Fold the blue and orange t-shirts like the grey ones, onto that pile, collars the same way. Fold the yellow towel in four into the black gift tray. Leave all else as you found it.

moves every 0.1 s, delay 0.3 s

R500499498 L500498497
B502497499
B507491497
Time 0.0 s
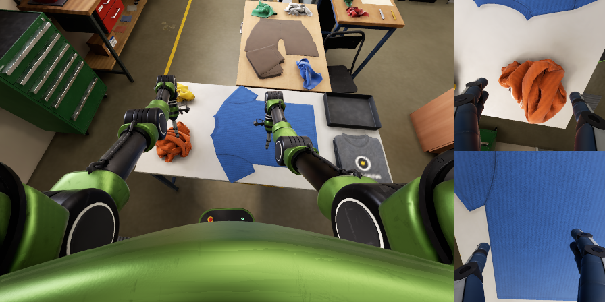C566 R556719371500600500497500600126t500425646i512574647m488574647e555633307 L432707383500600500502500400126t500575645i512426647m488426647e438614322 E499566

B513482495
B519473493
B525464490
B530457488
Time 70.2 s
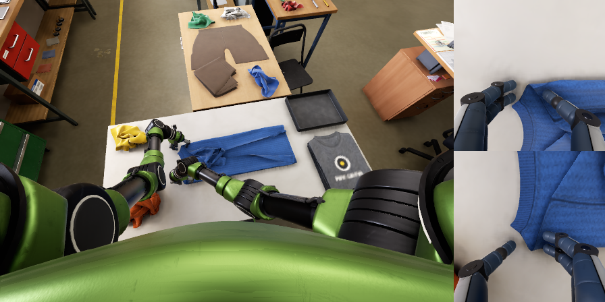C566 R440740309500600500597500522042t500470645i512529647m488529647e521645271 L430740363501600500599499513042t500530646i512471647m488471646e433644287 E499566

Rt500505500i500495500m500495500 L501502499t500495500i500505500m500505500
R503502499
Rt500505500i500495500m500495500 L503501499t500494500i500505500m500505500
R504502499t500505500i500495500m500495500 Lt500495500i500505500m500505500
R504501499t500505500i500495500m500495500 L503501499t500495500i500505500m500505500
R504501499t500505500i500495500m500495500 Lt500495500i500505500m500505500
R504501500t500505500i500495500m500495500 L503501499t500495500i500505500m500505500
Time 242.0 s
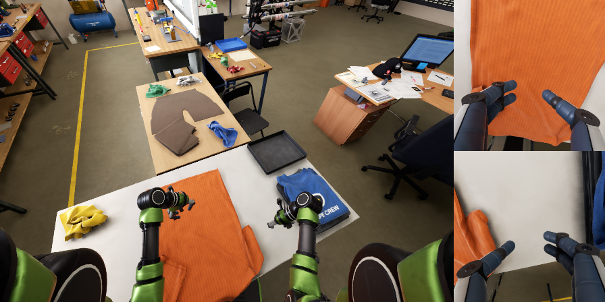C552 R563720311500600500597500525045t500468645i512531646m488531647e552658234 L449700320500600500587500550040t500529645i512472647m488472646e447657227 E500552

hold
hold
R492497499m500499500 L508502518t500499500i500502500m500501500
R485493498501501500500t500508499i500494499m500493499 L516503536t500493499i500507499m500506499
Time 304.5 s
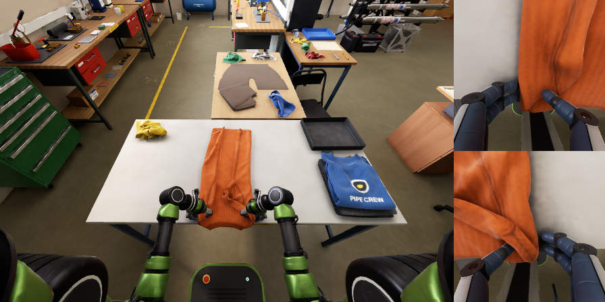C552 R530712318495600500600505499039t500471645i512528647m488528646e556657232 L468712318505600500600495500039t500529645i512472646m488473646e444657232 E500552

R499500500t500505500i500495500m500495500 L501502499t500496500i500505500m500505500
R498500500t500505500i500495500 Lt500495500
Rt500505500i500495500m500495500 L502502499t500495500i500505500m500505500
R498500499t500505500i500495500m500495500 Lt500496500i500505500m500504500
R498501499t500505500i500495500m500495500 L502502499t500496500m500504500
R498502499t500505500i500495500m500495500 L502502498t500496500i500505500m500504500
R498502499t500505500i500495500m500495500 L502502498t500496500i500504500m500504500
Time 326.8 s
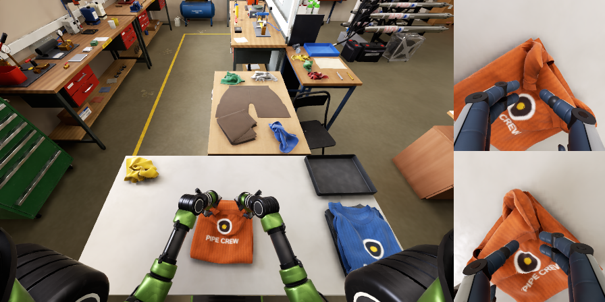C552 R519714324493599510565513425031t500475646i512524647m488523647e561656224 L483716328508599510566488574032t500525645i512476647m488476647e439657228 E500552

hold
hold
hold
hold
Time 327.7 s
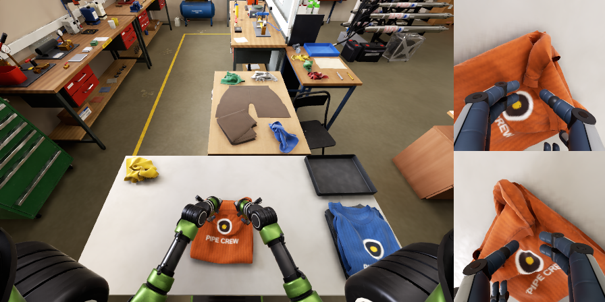C552 R518716322491599514560516422031t500475646i512524647m488523647e564655220 L485718326509599514561484578032t500525645i512476647m488476647e437656225 E500552

hold
R500506500 L500507500
R501513501 L501515501
R501519501 L501521502
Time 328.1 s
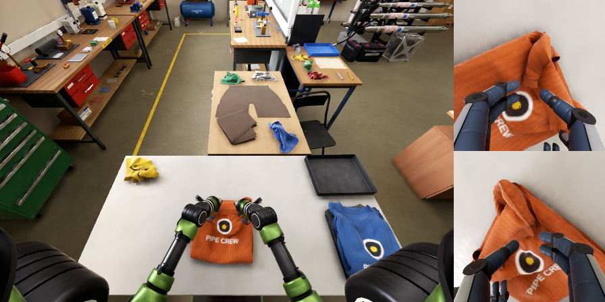C552 R518716322491599514560516422031t500475646i512524647m488523647e563655220 L485718326509599514561484578032t500525645i512476647m488476647e437656225 E500552

R501521502 L501523502
R500521502 L501523502
R500520501 L501522502
R500514501 L501515502
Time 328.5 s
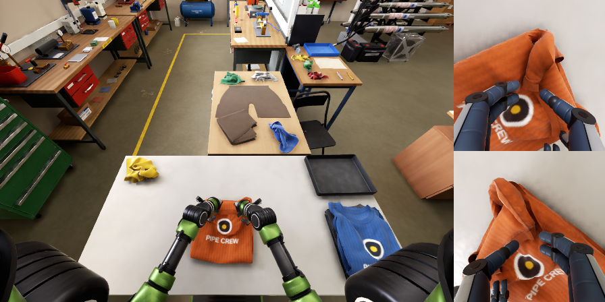C552 R518721323491599514560516422031t500475646i512524647m488523647e563655221 L485723326509599514561484578032t500525645i512476647m488476647e437656226 E500552

hold
L500503499
R500500499
hold
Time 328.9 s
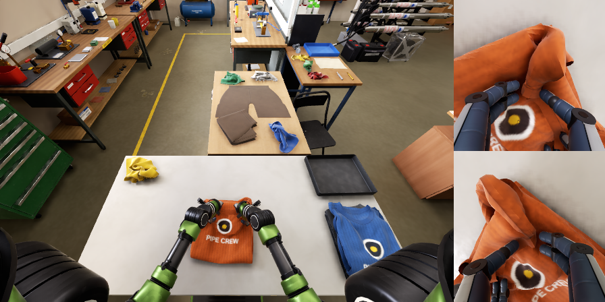C552 R518727323491599513561516422031t500475646i512524647m488523647e562655223 L485729327509599514561484578032t500525645i512476647m488476647e438657228 E500552

hold
Lm500500499
Rt500505500i500495500m500495500 Lt500495500i500505500m500506500
Lm500505500
Rt500505500i500495500m500495500 Lt500495500
Rt500505500i500495500m500495500 Lt500495500i500505500m500505500
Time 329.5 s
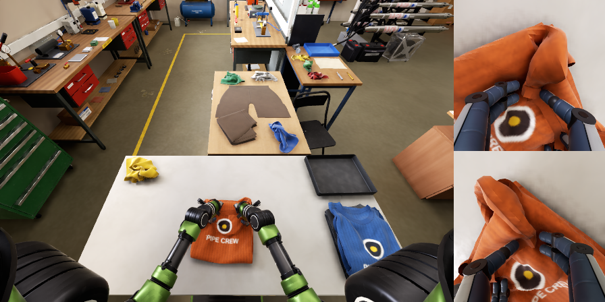C552 R518727323491599514560516422031t500475646i512524647m488523647e562655223 L485730327509599514561484578031t500525645i512476646m488477646e438657228 E500552

Rt500505500i500495500m500495500 Lt500495500i500505500m500505500
Rt500505500i500495500m500495500 Lt500495500i500505500m500505500
Rt500505500i500494500m500495500 Lt500495500i500505500m500505500
Rt500505500i500494500m500495500 Lt500495500i500505500m500505500
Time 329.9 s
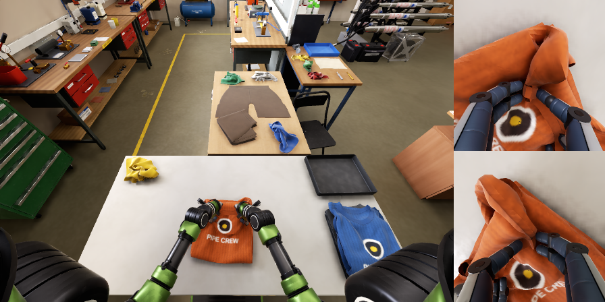C552 R518727323491599514561516422018t500482646i512518647m488517647e562655223 L485730327509599514561484578019t500518645i512482647m488483647e438657228 E500552

Rt500506500i500494500m500495500 Lt500495500i500505500m500505500
Rt500506500i500494500m500494500 Lt500495500i500505500m500505500
Rt500506500i500494500m500494500 Lt500494500i500506500m500505500
Rt500506500i500494500m500494500 Lt500494500i500506500m500506500
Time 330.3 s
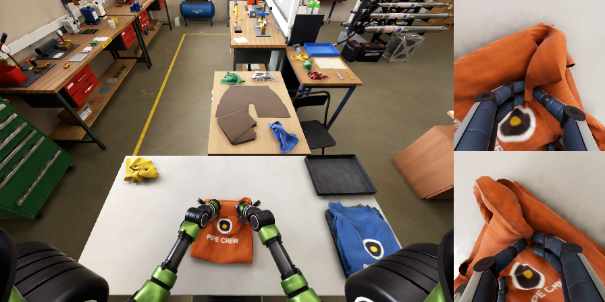C552 R518727323491599514561516422005t500488646i512511647m488511647e562655223 L485730327509599514561484578007t500512646i512488647m488489647e438657228 E500552

Rt500507499i500493499m500493499 Lt500493499i500507499m500506499
Rt500503499i500492499m500492499 Lt500498499i500508499m500508499
Rt500515492i500487494m500487494 Lt500495498i500504498m500506498
Rt500527484i500478488m500478488 Lt500483492i500513494m500512494
Rt500535477i500472483m500473483 Lt500471484i500521489m500520489
Rt500531479m500479487 Lt500464477i500527485m500526485
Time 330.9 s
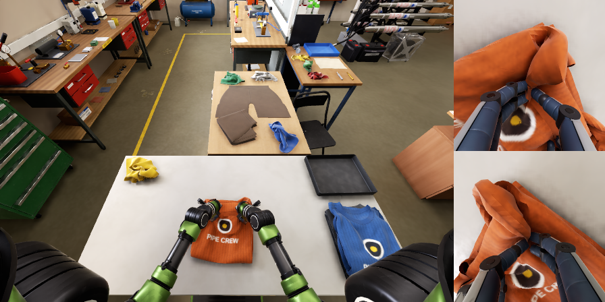C552 R518727323491599514561516422000t500491647i512507649m488507649e562655223 L485730327509599514561484578003t500511648i512491649m488492648e438657228 E500552

Li500527485
Rt500528481
Lt500466478
hold
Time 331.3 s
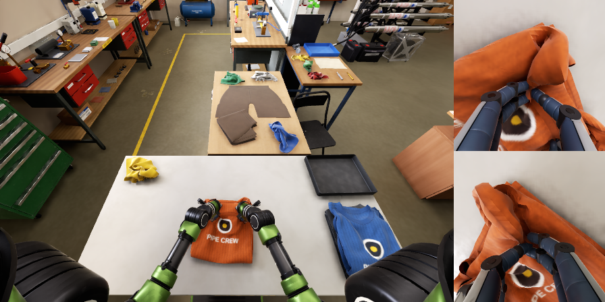C552 R518727323491599514561516422000t500497644i512505648m488499644e562655223 L485730327509599514561484578000t500510647i512492647m488493648e438657228 E500552

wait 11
R501491504498500499500 L500490504498500501500
R501482508496500498500 L500481508496500502500
R501475513495500497500 L499474512495500502500
R500474513495500497500 L499473512494500503500
R500481509496500498500 L499480508
hold
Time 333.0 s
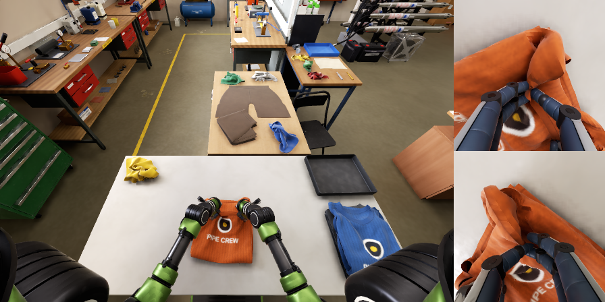C552 R519724325492599511561514422000t500498644i512505648m488498644e562656224 L485727329507599512561486578000t500510647i512492647m488493648e439657229 E500552

hold
hold
hold
hold
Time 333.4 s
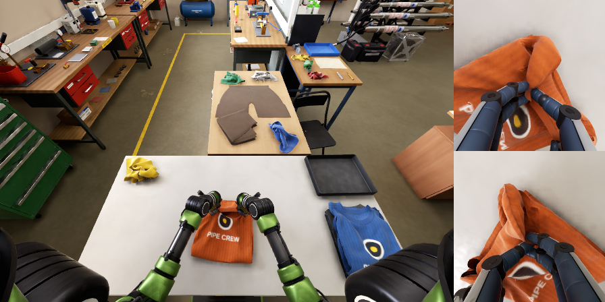C552 R519718328494600507561509421000t500498644i512504648m488498644e560657228 L485721331505600507561491579000t500509647i512492647m488493648e441657233 E500552

hold
hold
hold
hold
hold
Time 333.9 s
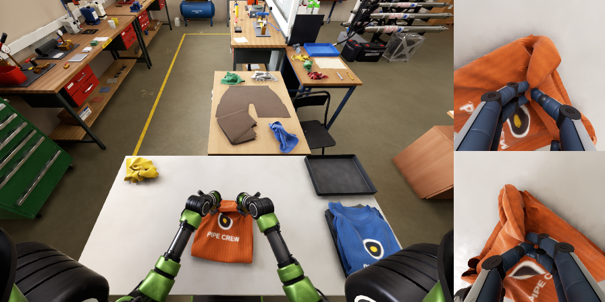C552 R519718328495600507561509421000t500499644i512504647m488498644e560657229 L485721331505600507561491579000t500509647i512492647m488493648e441657233 E500552

hold
Rm500482489
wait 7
L500499498
Lt500474484i500520489m500519489
L500499497t500493494i500503496m500502496
L500500496t500512499i500487499m500487499
Lt500516500i500484500m500484500
Lt500518501i500483501m500482501
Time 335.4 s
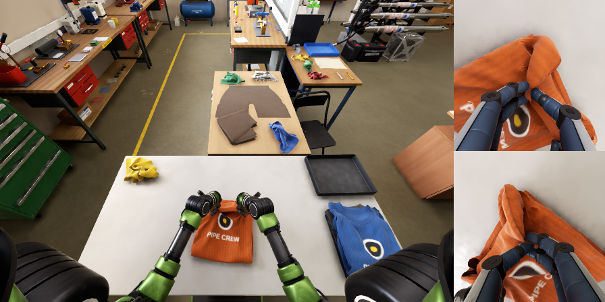C552 R519718328494600507561509421000t500499644i512504647m488498644e560657228 L485720331505600507561491579001t500510646i512492647m488492647e440657233 E500552

L500499499t500508500i500492500m500491500
Lt500502500i500498500m500498500
Lt500499500
hold
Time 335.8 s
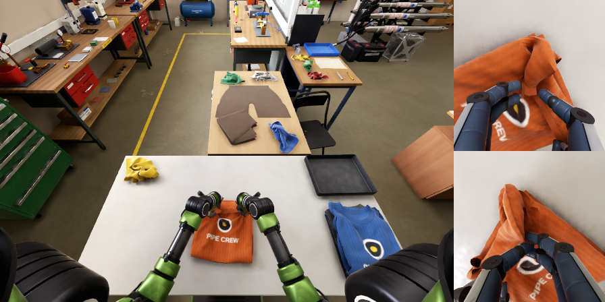C552 R519718328495600507561509421000t500499644i512504647m488498644e560657229 L485721330505600507561491579032t500525646i512476647m488476647e440657232 E500552

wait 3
R502487513496500499500
R504476528492500498500
R505473540489499496500
R505479542487499495500
R504487531490499496500
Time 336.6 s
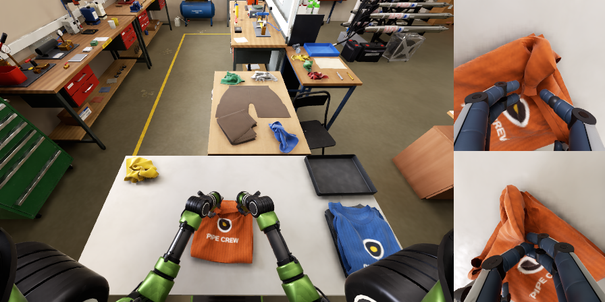C552 R519716330495600505561507421000t500499644i512504647m488498644e559657230 L485720330505600507561491579032t500525645i512476646m488476647e440657233 E500552

hold
hold
hold
hold
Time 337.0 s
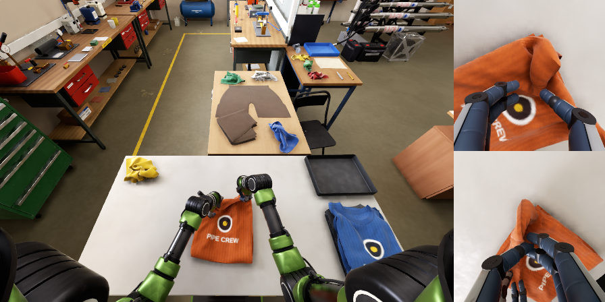C552 R521710342499600492562494422000t500499644i512504647m488498644e554658247 L485721330505600507561491579032t500525645i512476646m488476647e440657232 E500552

hold
hold
hold
L499504505
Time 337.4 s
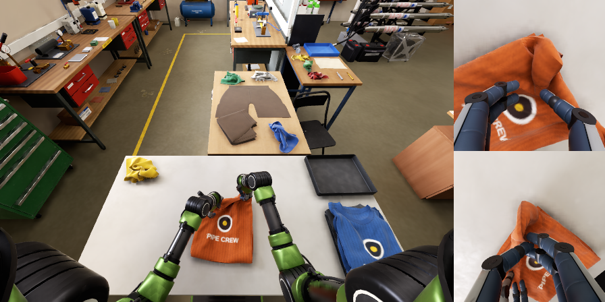C552 R521710342500600491562493422000t500499644i512504647m488498644e553658250 L485720330505600507561491579032t500525645i512476646m488476647e440657232 E500552

R500499499 L497509509
L496513514
L496514514
L497509511
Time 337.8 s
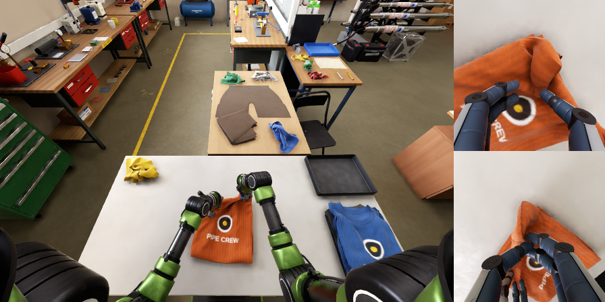C552 R521710342500600491562493422000t500499644i512504647m488498644e553658250 L485721331505600507561491579032t500525645i512476646m488476647e440657232 E500552

hold
hold
hold
hold
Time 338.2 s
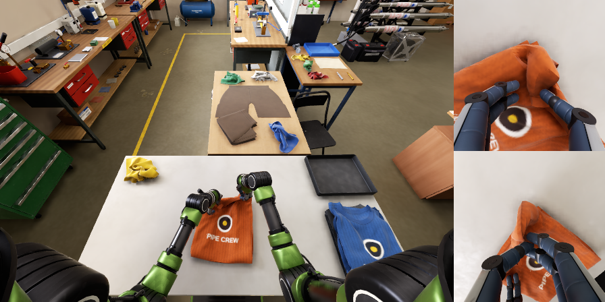C552 R521710342500600491562493422000t500499644i512504647m488498644e553658250 L484725335505600507561491579032t500525645i512476646m488476647e442658237 E500552

Lt500495500i500505500m500506500
hold
Lt500495500i500505500m500506500
Lt500495500i500505500m500506500
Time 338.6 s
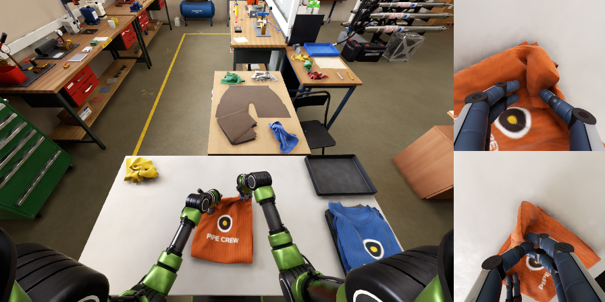C552 R521710342500600491562493422000t500499644i512504647m488498644e553658250 L484725336505600507561491579030t500524645i512477647m488477647e442658237 E500552

Lt500495500i500505500m500506500
Lt500495500i500505500m500506500
Lt500495500i500505500m500506500
Lt500495500i500505500m500506500
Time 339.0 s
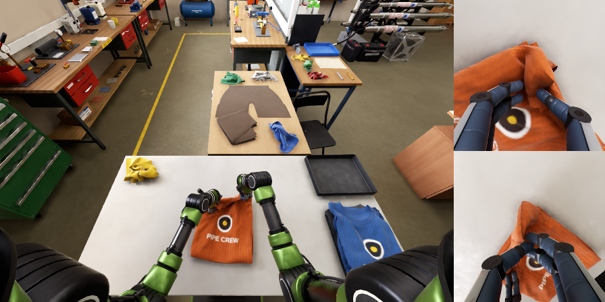C552 R521710342500600491562493422000t500499644i512504647m488498644e553658250 L484725335505600507561491579019t500519645i512482647m488484647e442658237 E500552

Lt500495500i500505500m500506500
Lt500495500i500505500m500506500
Lt500495500i500505500m500506500
Lt500495500i500505500m500506499
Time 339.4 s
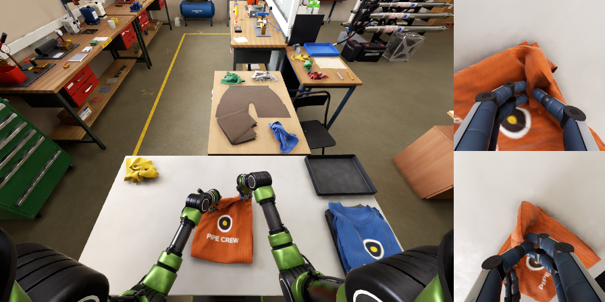C552 R521710342500600491562493422000t500499644i512504647m488498644e553658250 L484725335505600507561491579006t500513646i512488647m488491647e442658237 E500552

Lt500494500i500506500m500505499
Lt500493499i500506499
Lt500493499i500507499
Lt500486493i500512495m500510495
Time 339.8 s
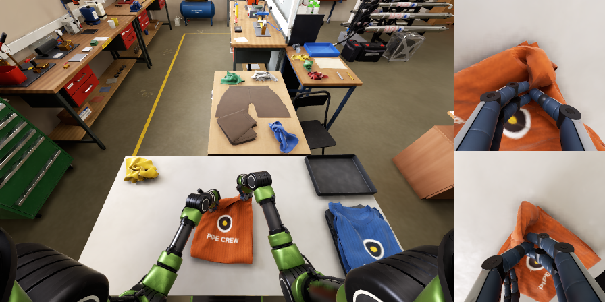C552 R521710342500600491562493422000t500499644i512504647m488498644e553658250 L484725335505600507561491579000t500508646i512492647m488496647e442658237 E500552

Lt500476485i500521489m500520490
Lt500468477i500528483m500526484
hold
Lt500471480
Li500527485m500521487
hold
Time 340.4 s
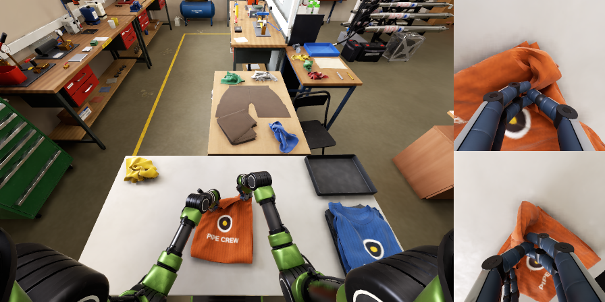C552 R521710342500600491562493422000t500499644i512504647m488498644e553658250 L484725335505600507561491579000t500504645i512494648m488501646e442658237 E500552

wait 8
R500501503499501500500 L499492506496500501500
R499502508497501500500 L499484512491501503500
R499504511496500500500 L498478517488501504500
R498504512496500500500 L498478518487500504500
R499503508497500500500 L498483513490500503500
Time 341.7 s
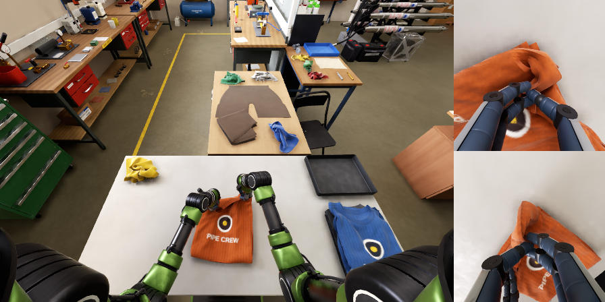C552 R521710343500600491561493421000t500499644i512504647m488498644e553658250 L484724337505600505561493579000t500503645i512494647m488503645e443658238 E500552

hold
hold
hold
R500499499
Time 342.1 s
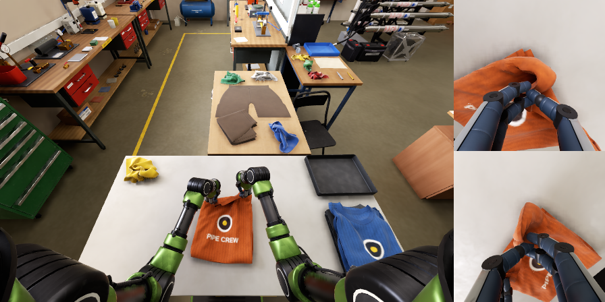C552 R520711346500599486561489422000t500499644i512504647m488498644e552657255 L483718341501600492562506578000t500503645i512494647m488504645e446658248 E500552

hold
hold
hold
R500502505495501499500 L500500504494499501500
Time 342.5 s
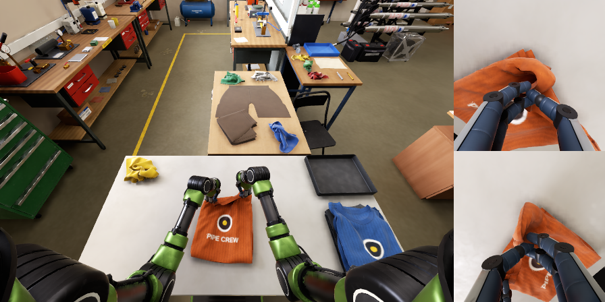C552 R520711346500599486561489422000t500499644i512504647m488498644e552657256 L483717342500600491562507578000t500503645i512494647m488504645e447658250 E500552

R500504510490502499500 L499500509488498501500
R499507515486502499500 L499500515484497501500
R499509517484503499500 L499500517482497501500
R500510516484503499500 L499499516481497501500
